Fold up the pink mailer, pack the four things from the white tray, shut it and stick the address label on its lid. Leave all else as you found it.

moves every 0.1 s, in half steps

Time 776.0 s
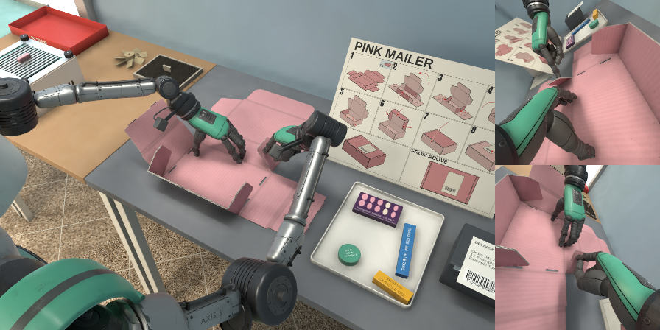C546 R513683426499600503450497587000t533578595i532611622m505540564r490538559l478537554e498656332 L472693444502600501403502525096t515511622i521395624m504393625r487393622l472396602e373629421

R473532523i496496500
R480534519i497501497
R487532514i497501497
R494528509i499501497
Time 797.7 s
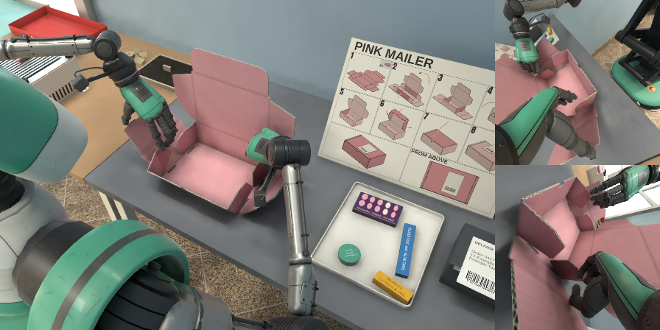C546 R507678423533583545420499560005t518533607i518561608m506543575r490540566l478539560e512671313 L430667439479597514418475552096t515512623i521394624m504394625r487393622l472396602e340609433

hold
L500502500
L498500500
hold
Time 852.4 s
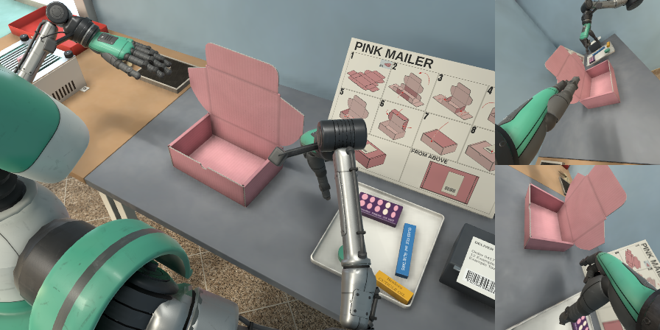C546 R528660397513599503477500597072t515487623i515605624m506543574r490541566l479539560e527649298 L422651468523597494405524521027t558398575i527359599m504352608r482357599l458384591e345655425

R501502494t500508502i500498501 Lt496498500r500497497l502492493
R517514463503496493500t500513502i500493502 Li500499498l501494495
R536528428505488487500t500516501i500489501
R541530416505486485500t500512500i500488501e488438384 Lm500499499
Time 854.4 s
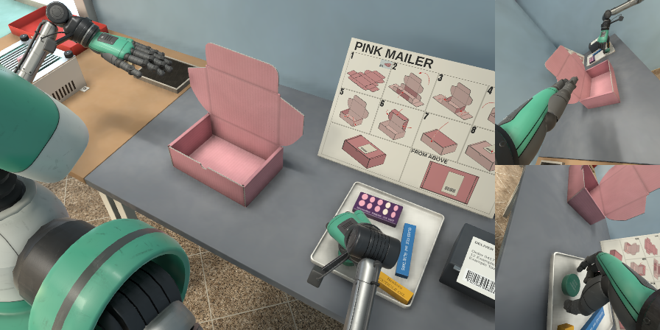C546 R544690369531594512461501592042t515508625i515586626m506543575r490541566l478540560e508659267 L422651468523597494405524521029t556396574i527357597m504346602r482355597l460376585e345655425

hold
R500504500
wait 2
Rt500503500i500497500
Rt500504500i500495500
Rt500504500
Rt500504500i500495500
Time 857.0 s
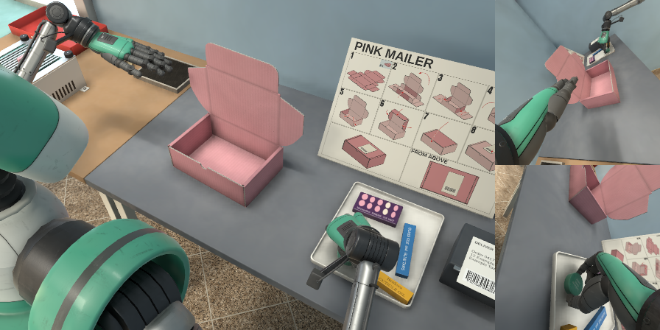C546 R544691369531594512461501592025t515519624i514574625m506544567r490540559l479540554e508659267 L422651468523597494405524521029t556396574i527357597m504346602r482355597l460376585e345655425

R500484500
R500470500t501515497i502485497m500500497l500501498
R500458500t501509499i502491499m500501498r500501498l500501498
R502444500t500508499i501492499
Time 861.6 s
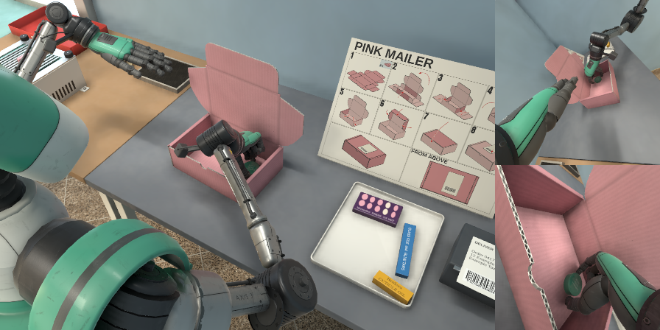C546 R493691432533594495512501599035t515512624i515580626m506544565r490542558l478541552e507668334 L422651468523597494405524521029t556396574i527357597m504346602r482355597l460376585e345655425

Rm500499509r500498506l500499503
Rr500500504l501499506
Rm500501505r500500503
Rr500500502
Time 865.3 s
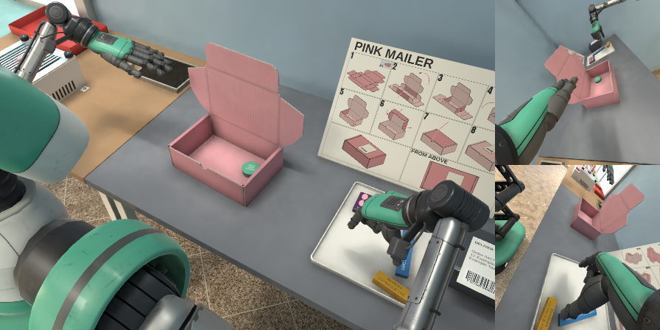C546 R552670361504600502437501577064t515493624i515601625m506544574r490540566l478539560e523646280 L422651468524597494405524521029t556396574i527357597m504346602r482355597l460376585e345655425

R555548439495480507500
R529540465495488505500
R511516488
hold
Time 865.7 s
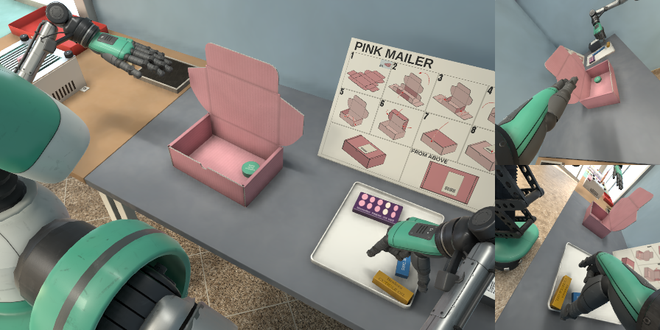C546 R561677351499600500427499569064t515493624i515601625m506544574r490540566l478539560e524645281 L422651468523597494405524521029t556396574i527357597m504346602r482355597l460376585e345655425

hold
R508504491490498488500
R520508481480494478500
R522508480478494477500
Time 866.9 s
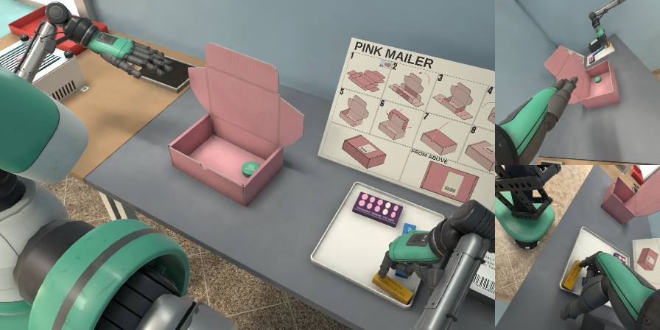C546 R567683346518597484427524564064t515493624i515601625m506544574r490540566l478539560e525643280 L422651468524597494405524521029t556396574i527357597m504346602r482355597l460376585e345655425

hold
hold
hold
R498512502
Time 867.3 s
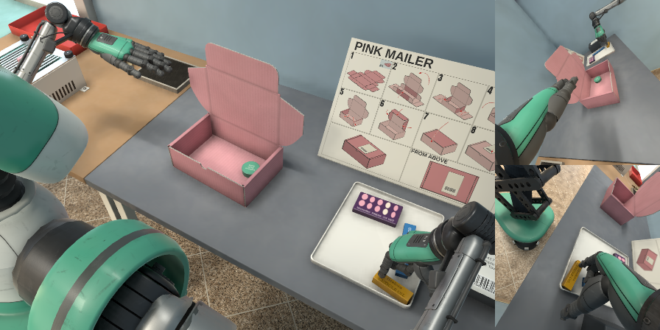C546 R567683346517597485427523564064t515493624i515600625m506544574r490540566l478539560e525643280 L422651468524597494405524521029t556396574i527357597m504346602r482355597l460376585e345655425

R488510508
R480512517
R475512524i501504498
R473512523i501505498
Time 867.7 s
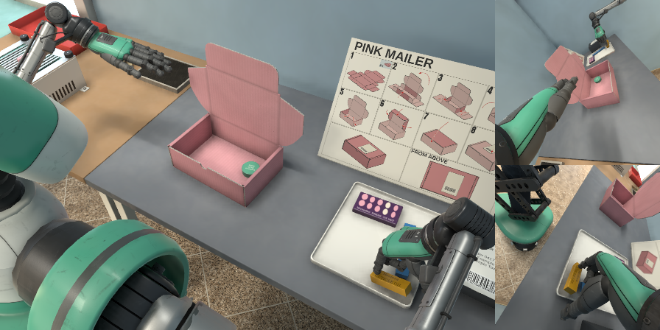C546 R564683348517597485427523564062t515493624i515597626m506544574r490540566l478539560e524644281 L422651468524597495405524521029t556396574i527357597m504346602r482355597l460376585e345655425

R476512518i501506498
R483500515i500502500
R488478510502500502500i500499501
R493462505505500505500
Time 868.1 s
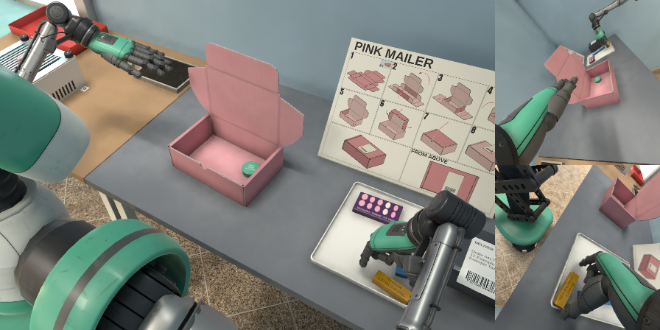C546 R560683352517597484426523564065t515493624i515603625m506544574r490540566l478539560e524645281 L422651468523597494405524521029t556396574i527357597m504346602r482355597l460376585e345655425

R495470505512500512500
R493486507517500520500
R490498508518502522500
R493498507519502520500
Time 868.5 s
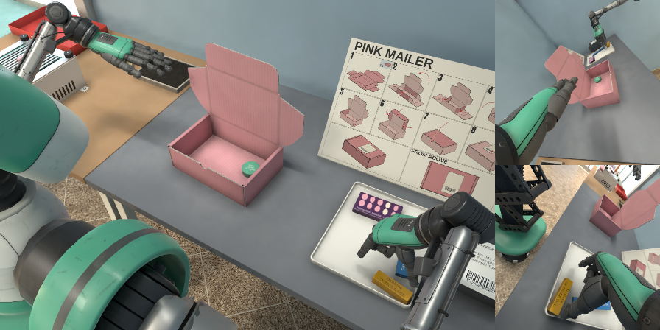C546 R558679354505600494425508566064t515493624i515601625m506544574r490540566l478539560e524646282 L422651468523597494405524521029t556396574i527357597m504346602r482355597l460376585e345655425

R495498505511500514500
hold
hold
hold
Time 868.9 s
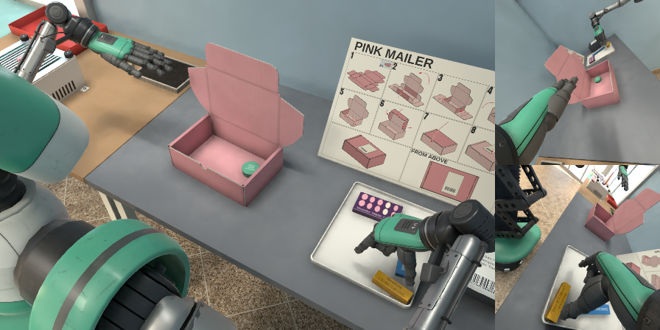C546 R557679355499600499425500566064t515493624i515601625m506544574r490540566l478539560e524648283 L422651468523597494405524521029t556396574i527357597m504346602r482355597l460376585e345655425

R512478490
R524462480500498500500e511466494
R525478478e510462490
R518508481500498500500e503480493
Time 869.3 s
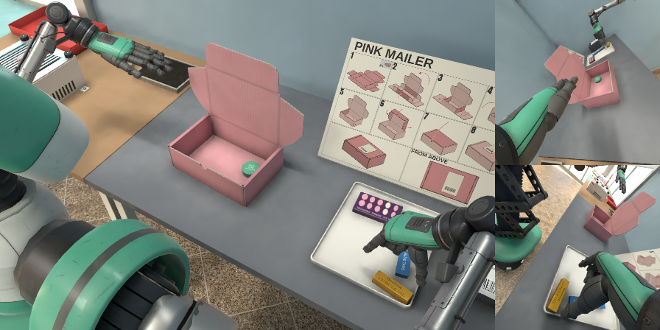C546 R560675352499600499424500565064t515493624i515601625m506544574r490540566l478539560e525643282 L422651468523597494405524521029t556396574i527357597m504346602r482355597l460376585e345655425

R510516490
hold
hold
hold
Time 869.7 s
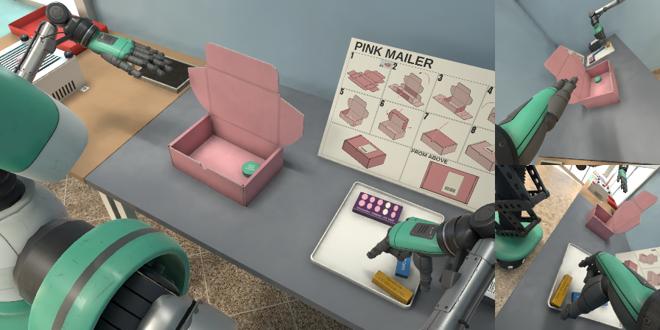C546 R562677351499600499424500565064t515493624i515601625m506544574r490540566l478539560e525642282 L422651468523597494405524521029t556396574i527357597m504346602r482355597l460376585e345655425

hold
hold
R508504491490502488500
R516508483482506478500
R518506479480508478500
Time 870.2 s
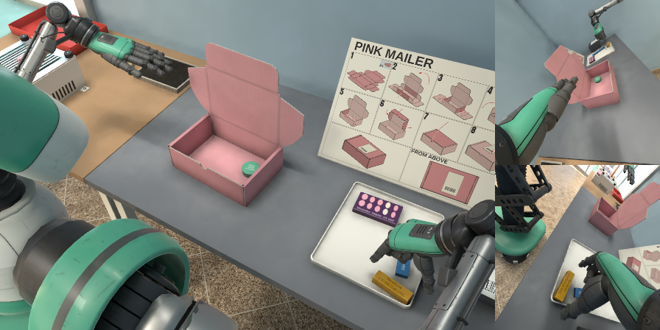C546 R564678349506600493425510566064t515493624i515601625m506544574r490540566l478539560e525640280 L422651468523597494405524521029t556396574i527357597m504346602r482355597l460376585e345655425

R516506483483506480500
R511512488489504486500
R505520493491502492500
R503522496
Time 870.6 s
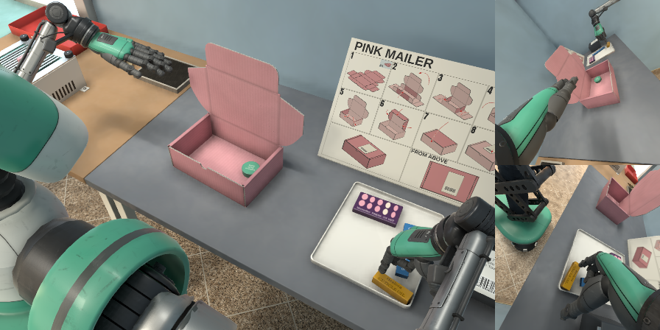C546 R566680346516597484429523567064t515493624i515601625m506544574r490540566l478539560e525638278 L422651468523597494405524521029t556396574i527357597m504346602r482355597l460376585e345655425

R500520500
R498518500
R498516500500500498500
hold
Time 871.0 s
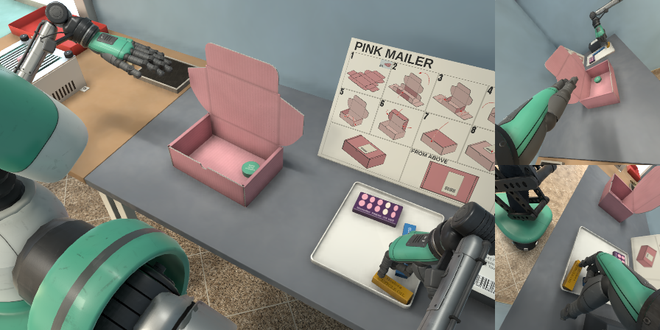C546 R566683346517597483430524567064t515493624i515601625m506544574r490540566l478539560e525639278 L422651468524597494405524521029t556396574i527357597m504346602r482355597l460376585e345655425

hold
hold
hold
hold
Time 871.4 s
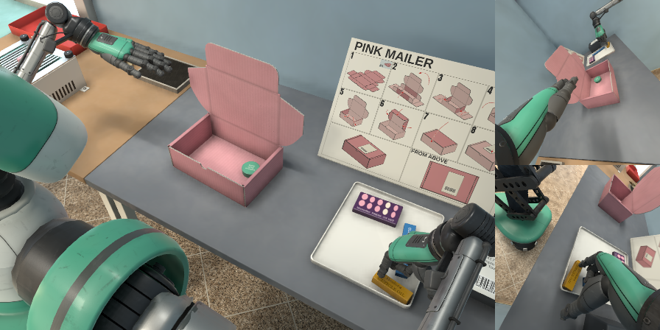C546 R566683346516597484429523567064t515493624i515601625m506544574r490540566l478539560e525639278 L422651468524597494405524521029t556396574i527357597m504346602r482355597l460376585e345655425

R500512500
R490512508
R480512519i500500499
R475512524
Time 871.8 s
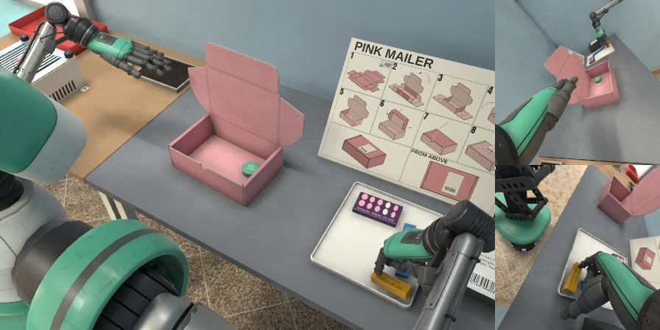C546 R564683347516597484429523567062t515493624i515597626m506544574r490540566l478539560e525640278 L422651468524597495405524521029t556396574i527357597m504346602r482355597l460376585e345655425

R475514524i500505498
R478510520
R485500515i500502500
R490478508502500502500i500500501
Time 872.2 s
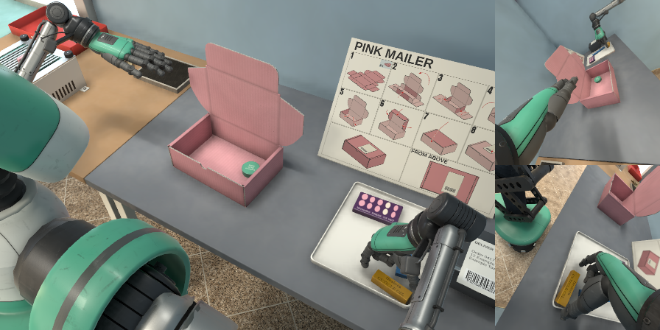C546 R560684352517597483429524567065t515493624i515602624m506544574r490540566l478539560e525641279 L422651468523597494405524521029t556396574i527357597m504346602r482355597l460376585e345655425

R493464505505500505500i500499501
R495470505512502512500i500498501
R492486509517502518500
R490496508520500522500
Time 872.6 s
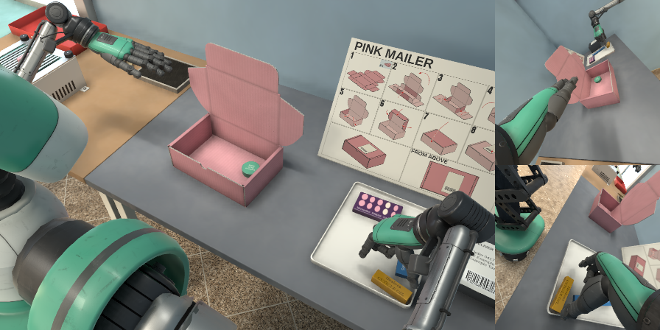C546 R558679354507599492428511569064t515493624i515601625m506544574r490540566l478539560e525642280 L422651468523597494405524521029t556396574i527357597m504346602r482355597l460376585e345655425

R490498508521500520500
R495500505512500512500
R498500502
hold
hold
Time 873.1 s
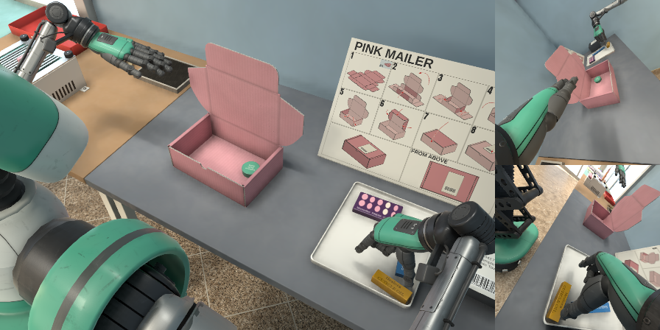C546 R557679355499600499428500569064t515493624i515601625m506544574r490540566l478539560e524644280 L422651468523597494405524521029t556396574i527357597m504346602r482355597l460376585e345655425

R512478490500496500500
R526462481500492500500
R527478479500492500500
R520510483500494500500
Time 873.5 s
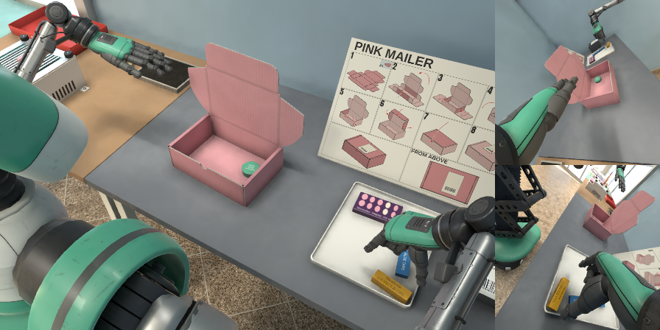C546 R560674352500600499425500566064t515493624i515601625m506544574r490540566l478539560e525642281 L422651468523597494405524521029t556396574i527357597m504346602r482355597l460376585e345655425

R510516492
hold
hold
hold
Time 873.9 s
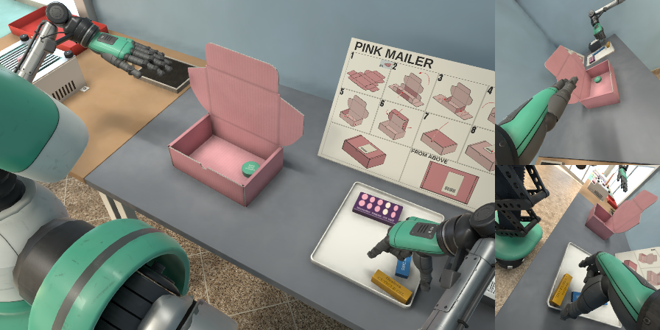C546 R562677351499600499424500565064t515493624i515601625m506544574r490540566l478539560e525643282 L422651468523597494405524521029t556396574i527357597m504346602r482355597l460376585e345655425

R508504491490500490500
R518508483481502480500
R518506481480502476500
R515506485483502480500
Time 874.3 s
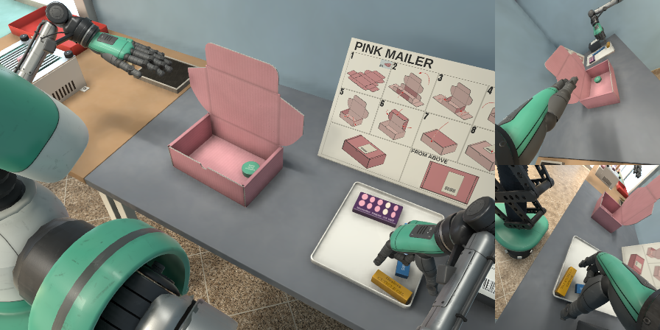C546 R565678348508599491425512565064t515493624i515601625m506544574r490540566l478539560e525640280 L422651468523597494405524521029t556396574i527357597m504346602r482355597l460376585e345655425

R510514490489500486500
R505520495494500491500
R503522496
R500518498
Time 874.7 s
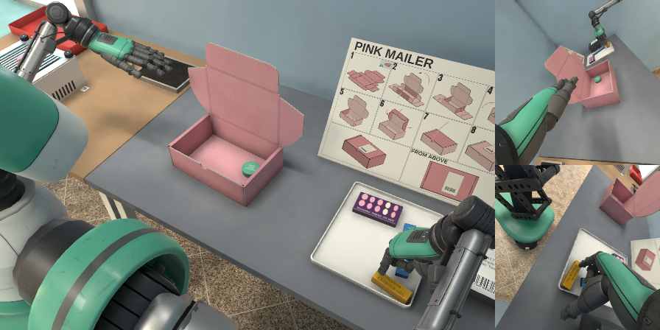C546 R567682346518597483427524564064t515493624i515601625m506544574r490540566l478539560e525639279 L422651468523597494405524521029t556396574i527357597m504346602r482355597l460376585e345655425

R500516500
R500516500
hold
hold
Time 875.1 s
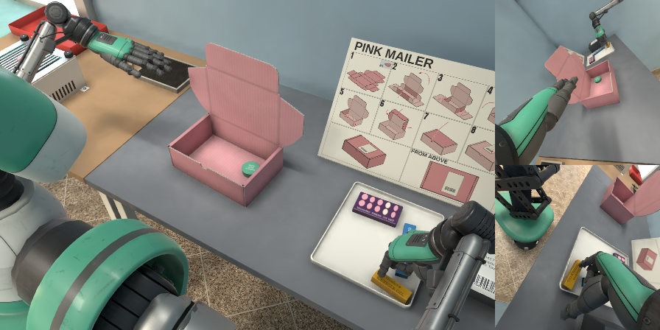C546 R567683346517597484427523564064t515493624i515600625m506544574r490540566l478539560e525640279 L422651468524597495405524521029t556396574i527357597m504346602r482355597l460376585e345655425

hold
R500512500
R498512500
R490512508
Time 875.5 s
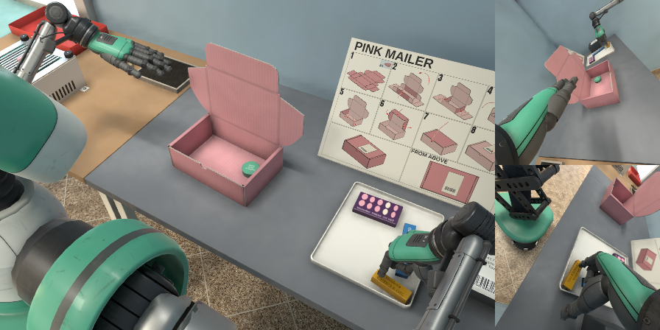C546 R566683346517597485427522565064t515493624i515600626m506544574r490540566l478539560e525640279 L422651468524597494405524521029t556396574i527357597m504346602r482355597l460376585e345655425

R480512517e500500498
R473512523i501504499
R473512523i501504499
R478512518i501502499
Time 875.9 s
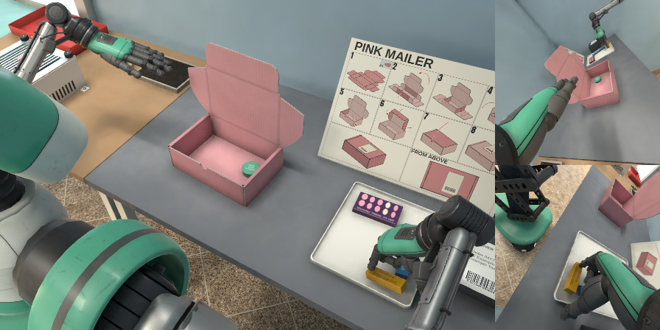C546 R562684351517597485427522564064t515493624i515601625m506544574r490540566l478539560e525641280 L422651468524597494405524521029t556396574i527357597m504346602r482355597l460376585e345655425

R483506513
R490484508500500500500
R495466505503500505500
R495470505510502512500i500503499
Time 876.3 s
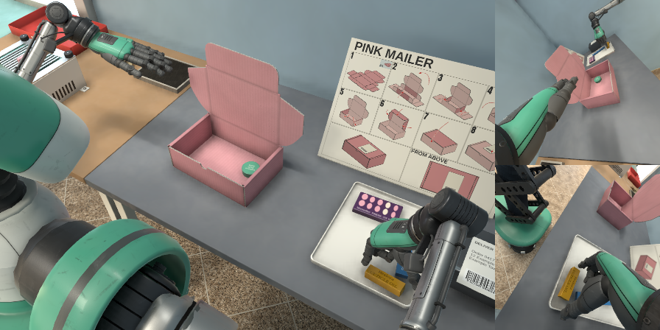C546 R559682353516597485427522564063t515493624i516598626m506544574r490540566l478539560e525641280 L422651468523597494405524521029t556396574i527357597m504346602r482355597l460376585e345655425

R491486506515502519500i500503499
R491496506518500522500
R492498509519500520500
R495498505512500512500
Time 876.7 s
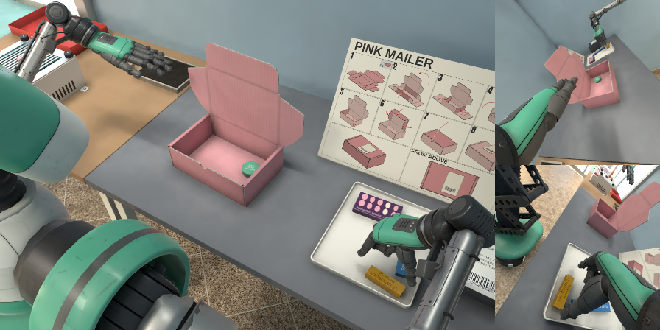C546 R557679355502600497425503566063t515493624i516598626m506544574r490540566l478539560e524644281 L422651468523597494405524521029t556396574i527357597m504346602r482355597l460376585e345655425

R496500501505500505500
R498500500
hold
R502498498
